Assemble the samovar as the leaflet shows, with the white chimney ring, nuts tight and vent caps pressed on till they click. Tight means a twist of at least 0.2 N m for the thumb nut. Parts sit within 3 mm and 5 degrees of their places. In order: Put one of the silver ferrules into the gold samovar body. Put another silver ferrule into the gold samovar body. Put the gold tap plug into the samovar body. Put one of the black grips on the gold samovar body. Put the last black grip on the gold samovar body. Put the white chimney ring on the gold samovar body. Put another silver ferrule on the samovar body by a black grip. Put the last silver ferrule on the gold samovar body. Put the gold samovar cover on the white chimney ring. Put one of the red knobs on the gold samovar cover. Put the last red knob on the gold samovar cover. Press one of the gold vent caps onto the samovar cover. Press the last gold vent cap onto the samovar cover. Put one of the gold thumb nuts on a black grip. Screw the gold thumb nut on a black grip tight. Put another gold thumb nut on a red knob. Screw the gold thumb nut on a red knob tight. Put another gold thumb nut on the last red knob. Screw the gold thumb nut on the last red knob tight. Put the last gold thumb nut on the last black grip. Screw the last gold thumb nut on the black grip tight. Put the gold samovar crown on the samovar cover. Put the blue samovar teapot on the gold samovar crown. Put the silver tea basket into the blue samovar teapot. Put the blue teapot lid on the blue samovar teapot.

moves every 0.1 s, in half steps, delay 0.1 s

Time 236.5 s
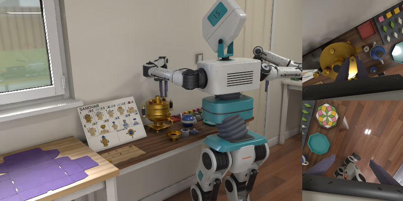C514 R675611717500600500580501439128e736577689 L518624751500600500598500521023e495563679

hold
hold
hold
L500502502500500500511
hold
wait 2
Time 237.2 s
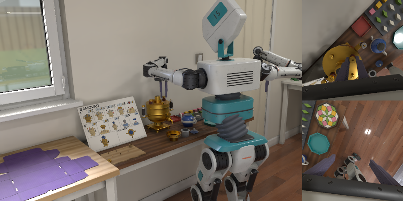C514 R675611717500600500580500439128e736577689 L518625751500600500600500503027e495563679

hold
hold
L500500498500476500500
L500500500500434500500
L500500500500406500500e500492498
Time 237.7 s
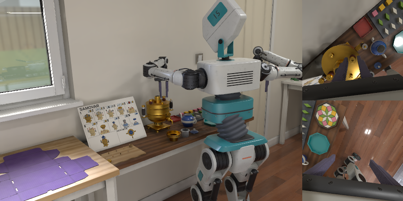C514 R675611717500600500580500439128e736577689 L518625751500600500596500527034e495563679

L500500500500400500500
L500498500500398500500
L500500500500398500500
L500500500500398500500e500494500
L500500500500398500500
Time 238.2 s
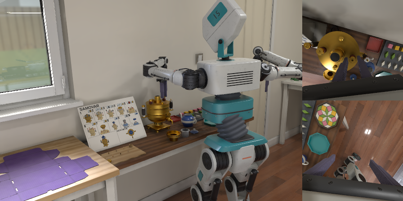C514 R675611717500600500580500439128e736577689 L518625751500600500532500595034e495562679

L500498500500398500500
L500500500500398500500
L500500500500398500500e500494498
L500500500500398500500
L500498500500398500500
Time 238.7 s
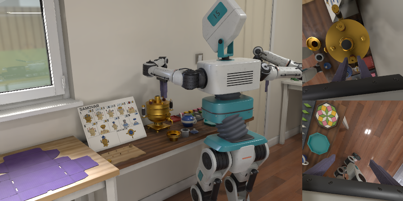C514 R675611717500600500580500439128e736577689 L518625751500600501447500585034e495561679

L500500500498398500500e505494503
L500500500498398500500
L500500500500398500500
L500500500502398500500e497496496
L500500500500398500500
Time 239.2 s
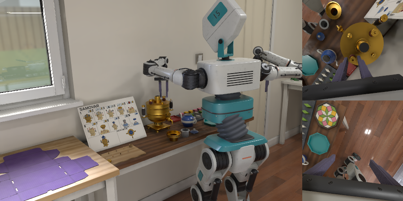C514 R675611717500600500580500439128e736577689 L518625751500600500400500502034e495560679

L500500500500400500500
L502500500500400500500e499494496
L500500500500398498500
L500498500500398500500
L500500500500398500500e500494498
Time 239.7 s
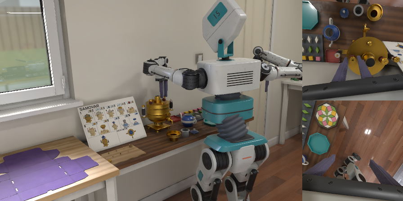C514 R675611717500600500580500439128e736577689 L518624751500600500450500413034e495559679

L500500500502398500500
L500500500500398500500
L500500500500398500500e502492500
L500500500500398500500
L500498500500398500500
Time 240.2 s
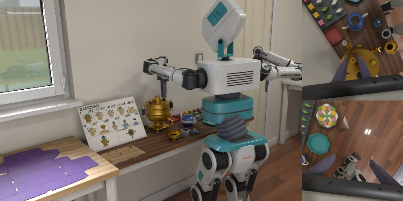C514 R675611717500600500580500439128e736577689 L518624751500600500545500410034e496557679

L500500500500422500500e502492500
L500500500502464500500
hold
L500500500500500500500
hold
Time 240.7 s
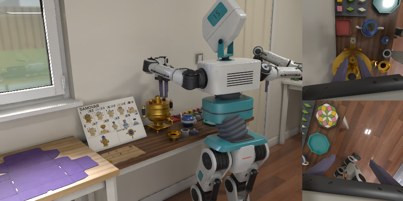C514 R675611717500600500580500439128e736577689 L518624751500600500573500432034e496556679

hold
hold
L498500500500500500466
hold
L500500500
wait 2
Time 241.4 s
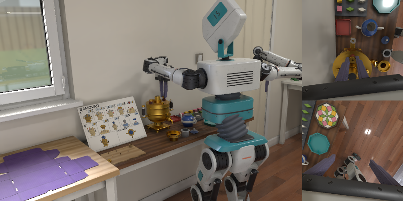C514 R675611717500600500580500439128e736577689 L518624751500600500573500432023e496556679

hold
L500500500500506500500
L500500500500542500500
L500500500500582500500
L500500500500600500500
L500500500500602500500e500502502
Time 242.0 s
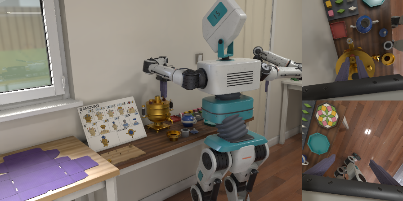C514 R675611717500600500580500439128e736577689 L518624751500600500548500412023e496557679

L500500500500602500500
L500500500500602500500
L500500500500602500500e500504502
L500500500500602500500
L500500500500602500500
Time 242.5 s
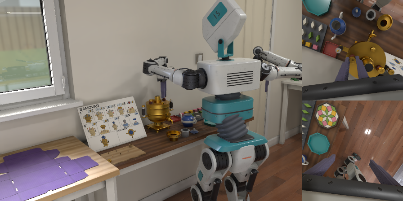C514 R675611717500600500580500439128e736577689 L518624751500600500453500412023e495559679

L500500500500602500500e500502500
L500500500500602500500
L500500500500602500500
L500500500500602500500e500502502
L500502500500602500500
